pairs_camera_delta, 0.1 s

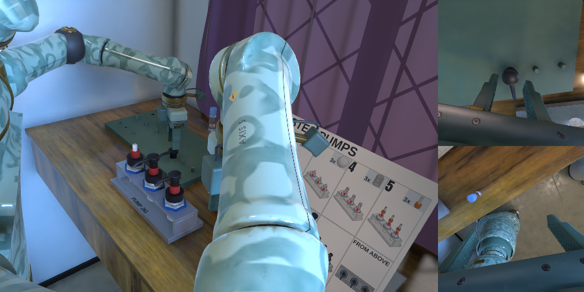R 19 110 478, -8 86 50, 39 49 -78, 110. L -134 -13 1088, -8 86 50, 34 49 -80, 40. Base. Camera 614, 8 -86 -50

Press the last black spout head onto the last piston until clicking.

R: position x=+0 y=+0 z=+0 | L: position x=-1 y=+2 z=+2 rotation rx=+0.1 ry=+0.0 rz=+0.0 | base forward=+0 left=+0 turn_left=+0.0
